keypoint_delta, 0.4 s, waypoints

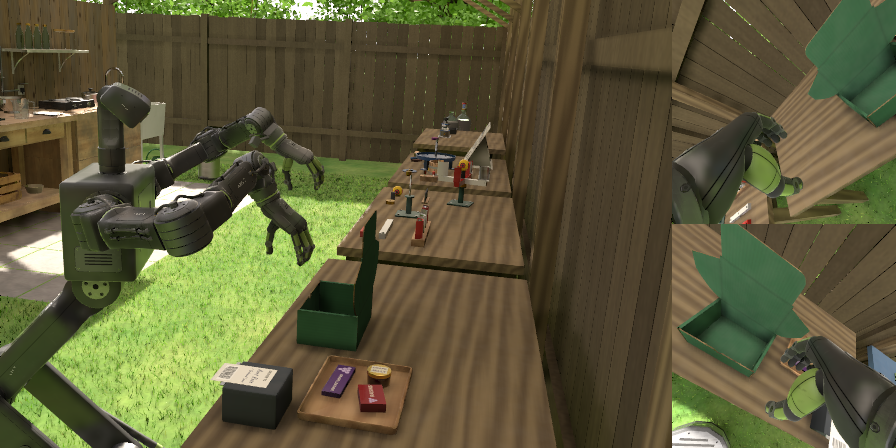R -95 472 1509, -11 98 15, 97 14 -18, 65, tips 15 6 124, 21 86 126, 4 87 125, -12 87 122, -27 90 109. L -77 389 1912, 18 97 18, -96 13 26, 66, tips 15 -6 124, 21 -86 126, 4 -87 125, -12 -88 122, -27 -90 109. Base. Camera 1514, 1 25 97, 100 -5 0

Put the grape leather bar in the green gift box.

R553556395527493535480493524t501518498i500489499m500491499r500494500l500494500 L566539485578499453509486467t500481499i500512500m500510500r500510500l500510500 B500500500
